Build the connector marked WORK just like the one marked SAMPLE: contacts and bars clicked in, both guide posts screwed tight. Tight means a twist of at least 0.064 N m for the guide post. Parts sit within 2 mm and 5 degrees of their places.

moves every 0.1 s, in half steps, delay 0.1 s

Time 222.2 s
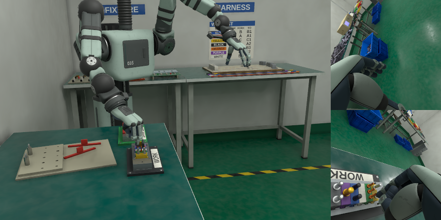C516 R478582461507600494579491439000t518537567i514543606m505537563r492534556e439486522 L581543588499600501434499575081t513510603i518411604m503411605r489410602e510457619

Ri500497499
Ri501496499
hold
Ri500499500
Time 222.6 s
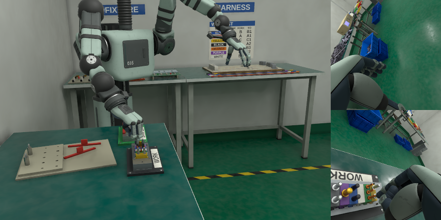C516 R478581461507600494578491439000t518537567i514541605m505537563r492534556e439485522 L581543588499600501434499575081t513510603i518411604m503411605r489410602e510457619

R500502504
R500506504
R500508502
R500508502
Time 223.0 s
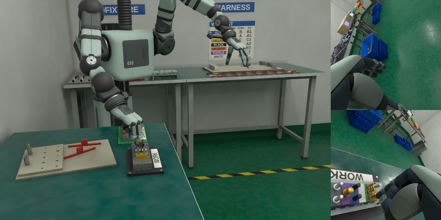C516 R478582461507600494578491439000t518537567i514540605m505537563r492534556e439486522 L581542588499600501434499575081t513510603i518411604m503411605r489410602e510457619

R500512502
R498518504500502502500i500501500
R498524504
R498526504
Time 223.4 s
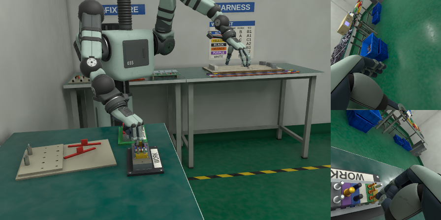C516 R478583461507600493578490438000t518537567i515538604m505537563r492534556e440487522 L581542589499600500434499575081t513510603i518411604m503411605r489410602e510457619

R496526504i500502501
Ri499503501
Ri499504502
hold
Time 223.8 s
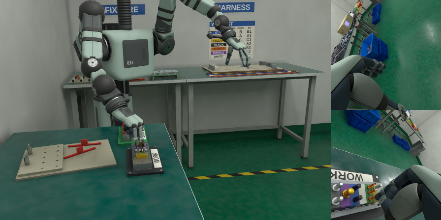C516 R479583461508599492578489438000t518536568i515536603m505537563r492534556e440488521 L581543589499600500434499575081t513510603i518411604m503411605r489410602e511457618

R494524508i499505502
R492516508i499508503
R492506508
R494494506i498509503
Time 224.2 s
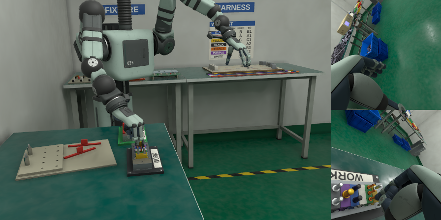C516 R479583461507599493578490438000t518537567i515537603m505537563r492534556e440487522 L581543589499600500434499575081t513510603i518411604m503411605r489410602e511457618

R498486500i498508502
R502484492i499504501
R503488488i500497499
R503496488
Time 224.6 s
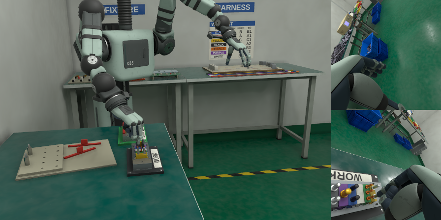C516 R479581460506600494578491438000t518537567i514543606m505537563r492534556e440486522 L581543588499600501434499575081t513510603i518411604m503411605r489410602e510457619

R503502488i500498499
R500506494
R500506500
R500506504
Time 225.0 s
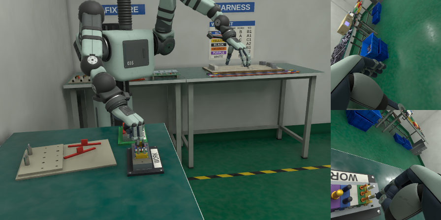C516 R479581457506600494578491438000t518537567i515539604m505537563r492534556e440487521 L581542588499600501434499575081t513510603i518411604m503411605r489410602e510457619

R500506504i500501501
R500508502
R498512502
R498516502i499503501
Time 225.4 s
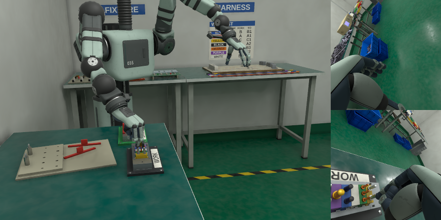C516 R479582458507600494578491438000t518537567i515538604m505537563r492534556e440488521 L581542588499600500434499575081t513510603i518411604m503411605r489410602e510457619

R498520502i499502501
hold
Ri499505502
Ri499506502
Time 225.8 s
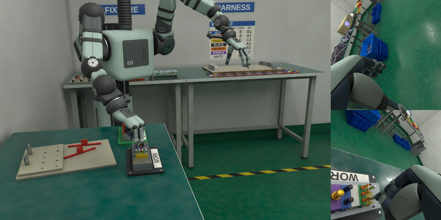C516 R480583457507600493578490438000t518537567i515535603m505537563r492534556e440489520 L581542589499600500434499575081t513510603i518411604m503411605r489410602e511457619

Ri499507502
R496516504
R496510504i498510503
R496502504i498510503
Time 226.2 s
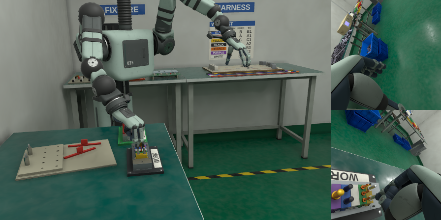C516 R479583457507600493578490438000t518536568i515536603m505537563r492534556e440489520 L581542589499600500434499575081t513510603i518411604m503411605r489410602e511457618

R498494504i498510503
R504488504i499508502
R512486503i499504501
R518490505i500497499
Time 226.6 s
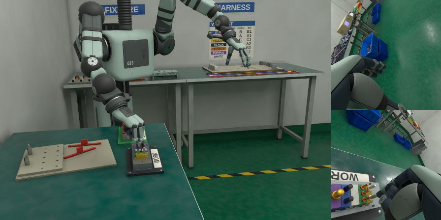C516 R479582457506600494578491438000t518537567i514544606m505537563r492534556e440488521 L581543588499600501434499575081t513510603i518411604m503411605r489410602e510457619

R520496507
R518502505i500498499
R510504503
R502506502
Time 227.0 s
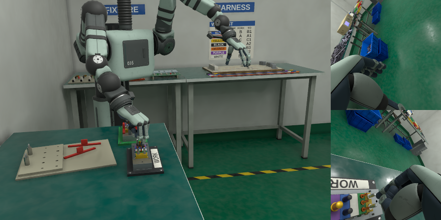C516 R483581458506600494578491438000t518537567i515539604m505537563r492534556e442488522 L581542588499600500434499575081t513510603i518411604m503411605r489410602e510457619

R498506502
R498506502i500501500
R498508502
R498512504i500501500
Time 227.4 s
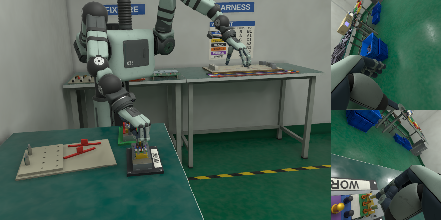C516 R484582458506600494578491438000t518537567i515538604m505537563r492534556e442489522 L581542588499600501434499575081t513510603i518411604m503411605r489410602e510457619

R498516504i500501500
R498516502
Ri499503501
R496516504
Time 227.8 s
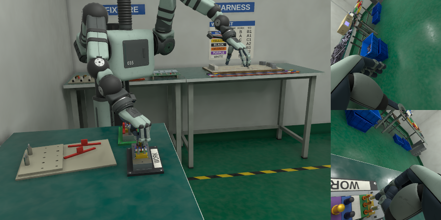C516 R484583458507600493578490438000t518536568i515536603m505537563r492534556e443490521 L581542589499600500434499575081t513510603i518411604m503411605r489410602e511457619

Ri499504501
Ri499505502
R494514504i499506502
R494500504
R496490504i499506502
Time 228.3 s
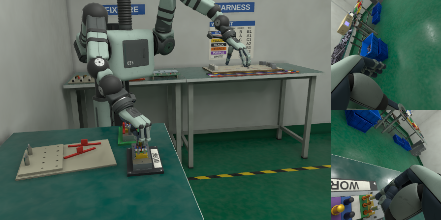C516 R484583458507600493578490438000t518536568i515537603m505537563r492534556e443490521 L581543589499600500434499575081t513510603i518411604m503411605r489410602e511457619

R498480502i499506502
R498476502i499503501
R498482504i500499500
hold
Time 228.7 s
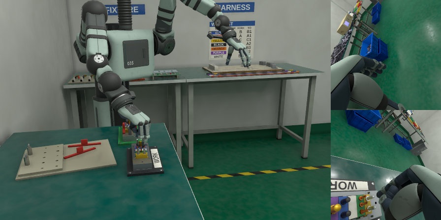C516 R483580458506600494578491438000t518537567i514543606m505537563r492534556e442487523 L581543588499600501434499575081t513510603i518411604m503411605r489410602e510457619

hold
Ri500499500
Ri500499500
hold
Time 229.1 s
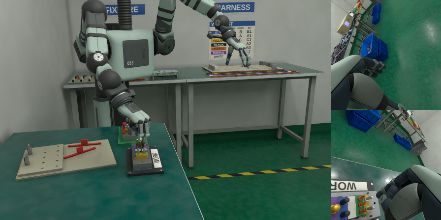C516 R483579458506600494578491438000t518537567i514541605m505537563r492534556e442486523 L581542588499600501434499575081t513510603i518411604m503411605r489410602e510457619

Rt500500503i500503501
Rt498497519i498518504
Rt497480534i498535502
Rt496460532i499542498
Rt496456518i500534496
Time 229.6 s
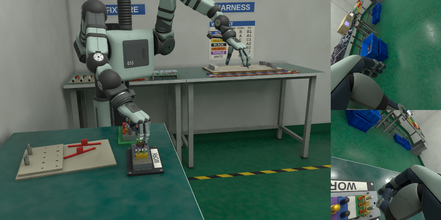C516 R483579458506600494578491438000t516534585i513555608m505537563r492534556e442486523 L581542588499600501434499575081t513510603i518411604m503411605r489410602e510457619

hold
hold
Rt500495499
hold
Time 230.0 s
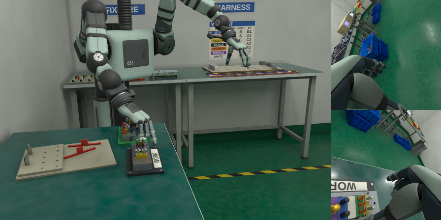C516 R483579458506600494578491438058t513492604i513588604m505537563r492534556e442486523 L581543588499600501434499575081t513510603i518411604m503411605r489410602e510457619

Rt500499500
R490500507500510500500
R473502515500524500500t500504501i500499500
R451504525500544502500t500508501i500496501
R432506532502560502500t500511501i500493501
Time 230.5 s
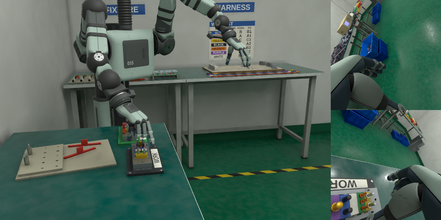C516 R481580459506600494573491432060t513490604i513589604m505537563r492534556e442484524 L581543588499600501434499575081t513510603i518411604m503411605r489410602e510457619

R422506538504570502500t500511500i500491501
R418508538504576502500t500511500i500490501
R416508538502576502500t500511500i500490500e530482530
R416508538502576502500t500511500i500489500
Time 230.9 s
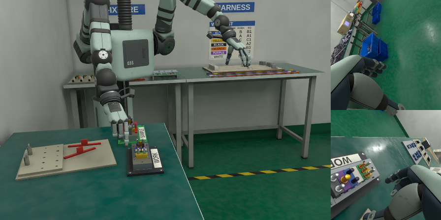C516 R463582467502600494526494404039t513505605i513577605m505537563r492534556e446476532 L581542588499600501434499575081t513510603i518411604m503411605r489410602e510457619

R416508538504576502500t500506500i500489500
R416508538504578500500t500504500i500489500
R416508538504576500500i500495500
R418508536502574500500t500502500i500496500
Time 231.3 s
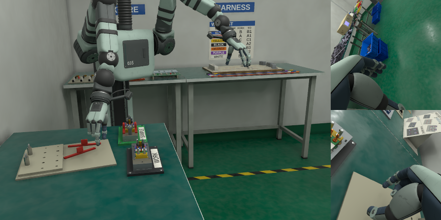C516 R448583474499600497478496403025t513513605i513566605m505537563r492534556e449475534 L581543588499600501434499575081t513510603i518411604m503411605r489410602e510457619

R426512532502568498500t500503500
R438516529502558498500t500501500
R457518522502540500500t500505499i500494499m501500498r500500498
R473518513500522500500t500501500i500499500m501500500r500501500
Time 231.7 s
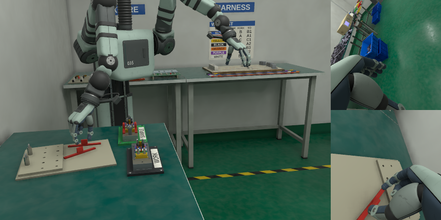C516 R432586481500600499435499424021t513515605i513562605m505536563r492534556e449477533 L581543588499600500434499575081t513510603i518411604m503411605r489410602e510457619

R488512507500508500500t500503500i500498500
Rt500500501i500502500m500500501r500500501
R500500502500500500500
hold
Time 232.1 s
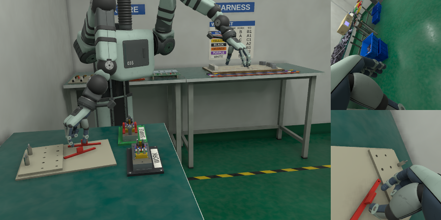C516 R429589482500600499427499431019t513517605i513561605m505536563r492534556e449479531 L581543588499600500434499575081t513510603i518411604m503411605r489410602e510457619

hold
Rt500500499
R500502502
R502510500
R504518500
R502518500500498498500
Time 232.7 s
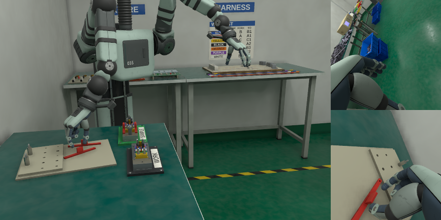C516 R429590482500600499427499431019t513518604i513561605m505536563r492534556e449480530 L581543588499600500434499575081t513510603i518411604m503411605r489410602e510457619

R500514500
hold
R500502504
hold
